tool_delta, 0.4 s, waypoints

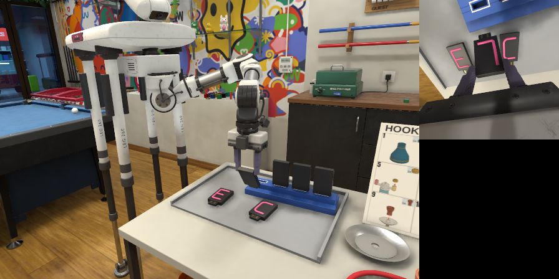R 103 341 764, -1 100 -1, 83 0 -56, 53. Base. Camera 477, -1 30 95, 100 4 0

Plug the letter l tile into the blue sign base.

R565504477499464497489 B500500500
